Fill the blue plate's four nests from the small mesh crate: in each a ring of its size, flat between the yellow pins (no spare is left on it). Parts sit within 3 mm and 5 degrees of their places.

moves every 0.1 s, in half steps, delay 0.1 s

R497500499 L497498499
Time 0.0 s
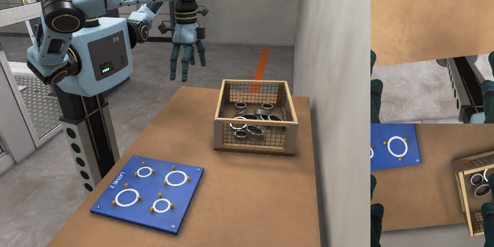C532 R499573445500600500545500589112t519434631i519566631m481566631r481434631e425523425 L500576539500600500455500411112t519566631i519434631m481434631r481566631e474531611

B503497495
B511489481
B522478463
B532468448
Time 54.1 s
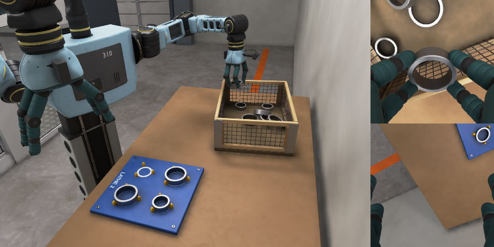C532 R447560349500600500571500570112t519434631i519566631m481566631r481434631e378524374 L546612506503600494444497417031t520523630i519475630m481477630r481524630e496567568

L469498461501504501500
L450498434504506501500e535508479
L433498414504508501500i501541477m501539478r501460478
L423498399506508503500
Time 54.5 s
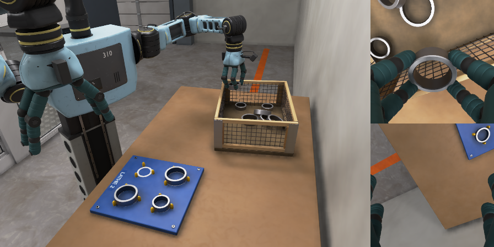C532 R447560349500600500571500570112t519434631i519566631m481566631r481434631e378524374 L542612501503600495443498418031t520523630i519475630m481477630r481524630e499567567

L416498392504510504500
L413500389504510504500i501541477m501540478r501460477
L412502387504510504500i501541477m501540478r501460477
L409504390504510504500i501541477m501540478r501460477
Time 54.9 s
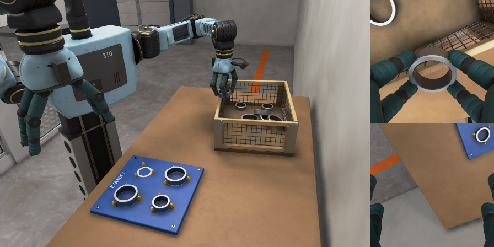C532 R447560349500600500571500570112t519434631i519566631m481566631r481434631e378525374 L530612484501600498439499421031t520523630i519475630m481477630r481524630e509568558

L406508393504510504500i501541477m501540478r501460477
L400514396504510504500i501541477m501540478r501460477
L399520400504510504500i501541477m501540478r501460477e560508374
L395526404504510504500i501541477m501540478r501460477e549508371
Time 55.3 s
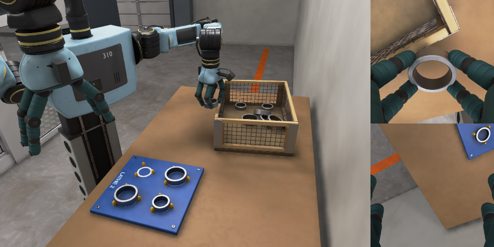C532 R447560349500600500571500570112t519434631i519566631m481566631r481434631e378525374 L516614467499600502435501424031t520523630i519475630m481477630r481524630e521569541

L393532411504508504500i501541477m501540478r501460477
L391538417503508506500i502541477m502540478r502460477
L388544423503508506500i502541477m502540478r502460477
L385548428503510506500i502541477m502540478r502460477
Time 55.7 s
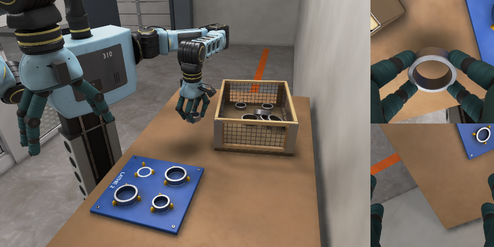C532 R447560348500600500571500570112t519434631i519566631m481566631r481434631e378525374 L499619452497600505431502428031t520523630i519475630m481477630r481524630e528571520

L384552433503510506500i502541477m502540478r502460477
L384554436503510506500i502541477m502540478r502460477
L384556436503508506500i502541477m502540478r502460477
L389556438501508504500i502541477m502540478r502460477e461528380
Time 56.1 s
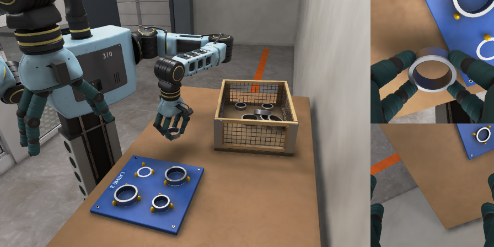C532 R447560348500600500571500570112t519434631i519566631m481566631r481434631e378525374 L481627440495600508427502432031t520523630i519475630m481477630r481524630e528576498

L396554443501508504500i502541477m502540478r502460477e454526390
L409550450501506504500i502541477m502540478r502460477e456528411
L423546458501506504500i502541477m502540478r502460477
L446544472i502541477m502540478r502460477
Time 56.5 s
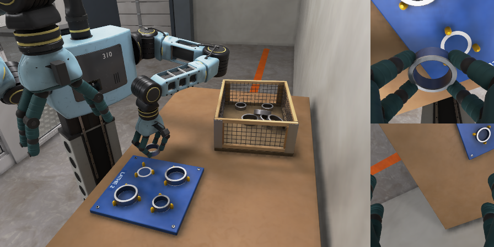C532 R447560348500600500571500570112t519434631i519566631m481566631r481434631e378525374 L462637430493599511424502435031t520523630i519475630m481477630r481524630e519582476

L467540485i502541477m502540478r502460477
L484528493i502541477m502540478r502460477
Li502541477m502540478r502460477
Li502541477m502540478r502460477
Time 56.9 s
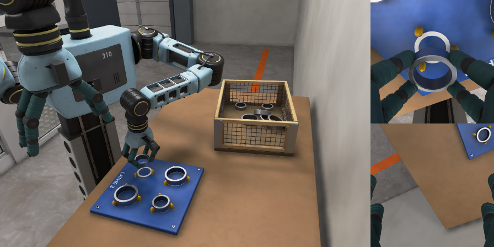C532 R447560348500600500571500570112t519434631i519566631m481566631r481434631e378525374 L457642427493599512423502436031t520523630i519475630m481477630r481524630e516584473

Li502541477m502540478r502460477
L500500503i502541477m502540478r502460477
Li502541477m502540478r502460477
Li502541477m502540478r502460477
Li502541477m502540478r502460477
L501500504i502541477m502540478r502460477
Li502541477m502540478r502460477
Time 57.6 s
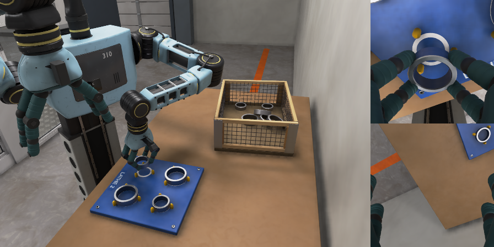C532 R447560348500600500571500570112t519434631i519566631m481566631r481434631e378525374 L457643426493599511423501436031t520523630i519475630m481477630r481524630e516585473

Li502541477m502540478r502460477
Li502541477m503540478r502460477
Li503541477m503540478r503460477
Li503541477m503540478r503460477
Li503541477m503540478r503460477
L501504501i503541477m503540478r503460477
L503516503i503541477m503540478r503460477
L504526504497500500500i503541477m503540478r503460477
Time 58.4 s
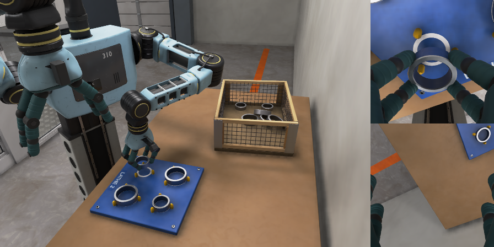C532 R447560348500600500571500570112t519434631i519566631m481566631r481434631e378525374 L457644427493599511423501436031t520523630i519475630m481477630r481524630e516585473

L504530504i503541477m503540478r503459477
L503530503i503541477m503540478r503459477
L500526503i503541477m503540478r503459477
L499522501i503541477m503540478r503460477
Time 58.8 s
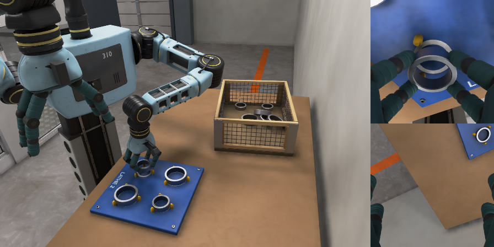C532 R447560348500600500571500570112t519434631i519566631m481566631r481434631e378525374 L458649427492599510423501436031t520523630i519475630m481477630r481524630e516587474

L499518501i503541477m503540478r503460477
L500512503i503541477m503540478r503460477
L500506503i503541477m503540478r503460477
L500502503i503541477m503540478r503459477
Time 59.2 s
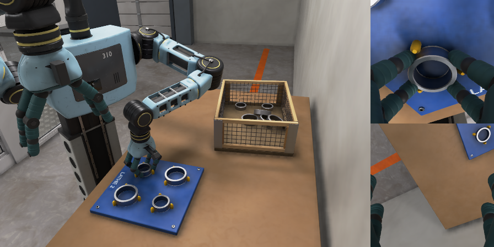C532 R447560348500600500571500570112t519434631i519566631m481566631r481434631e378525374 L457652427493599510423501436031t520523630i519475630m481477630r481524630e516588474

Li503541477m503540478r503459477
Li503541477m503540478r503459477
Li503541477m503540478r503459477
Lt499482494i502533485m502531486r502468485
Lt499494499i501512497m501511497r501488497
Lt500501500i500499500m500499500r500501500
Lt500503500i500497500m500497500r500503500
Lt500504500i500495500m500495500r500504500
Lt499513500i500488500m500487500r500512500
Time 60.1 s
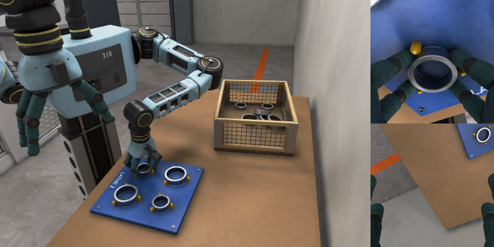C532 R447560348500600500571500570112t519434631i519566631m481566631r481434631e378525374 L457652427493599510423501436038t520527630i519472631m481473630r481528631e516588474

L500502503t499514500i500486500m500486500r500513500
Lt498514500i500486500m500490500r500510500
Lt499509500i500490500m500497500r500503500
Li500493500
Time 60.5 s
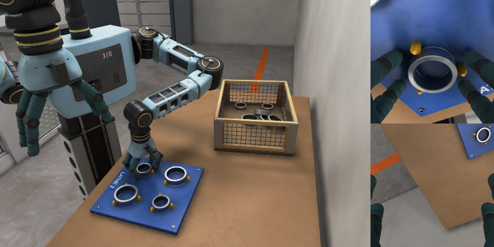C532 R447560348500600500571500570112t519434631i519566631m481566631r481434631e378525374 L458652427493599510423501436066t518542630i519459631m481461631r481539631e516588474

L500498503t500501501i500500501m500503500r500497500
L500482500t500489500i500515499m500514499r500486499
L503462500t500479498i500530495m500527495r500473495
L508436503t500471494i500541488m500537488r500463488
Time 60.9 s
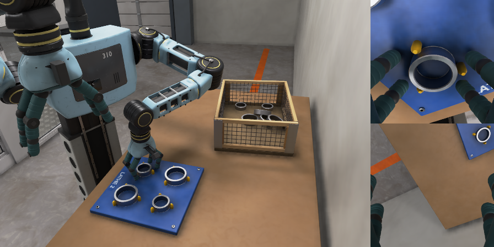C532 R447560348500600500571500570112t519434631i519566631m481566631r481434631e378525374 L458651427493599510423500436058t518538631i519464631m481468630r481532631e516588474

L520418514t500504501i500493501m500490501r500511501
L537410534m500478504r500522504
L557412556
L568418573
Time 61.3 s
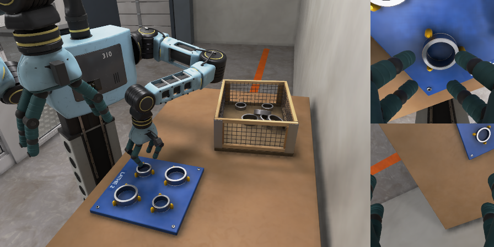C532 R447560348500600500571500570112t519434631i519566631m481566631r481434631e378525374 L461638429492599509423500436047t518534631i519470631m481471630r481530631e519583476

L574424582r500505500
L570432580
L563440573
L553450563
